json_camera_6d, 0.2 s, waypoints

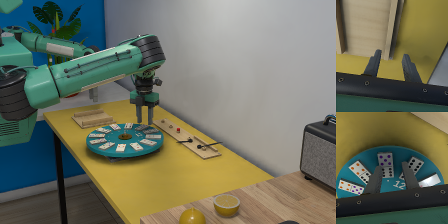R -94 36 1765, 0 94 33, 89 15 -42, 39. L -349 -66 2036, 0 94 33, -46 -30 84, 42. Base. Camera 1461, 0 -94 -33
{"right": {"position": [-0.094, 0.036, 1.765], "rotation": [0.450, -0.300, 0.841, 0.893, 0.150, -0.424], "gripper": 0.039}, "left": {"position": [-0.349, -0.066, 2.036], "rotation": [-0.890, 0.148, -0.432, -0.456, -0.296, 0.839], "gripper": 0.042}, "base": [0.000, 0.000, 0.000]}

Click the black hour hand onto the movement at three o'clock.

{"right": {"position": [-0.050, 0.036, 1.751], "rotation": [0.262, -0.322, 0.910, 0.965, 0.088, -0.247], "gripper": 0.035}, "left": {"position": [-0.348, -0.066, 2.036], "rotation": [-0.890, 0.148, -0.432, -0.456, -0.296, 0.839], "gripper": 0.042}, "base": [0.000, 0.000, 0.000]}
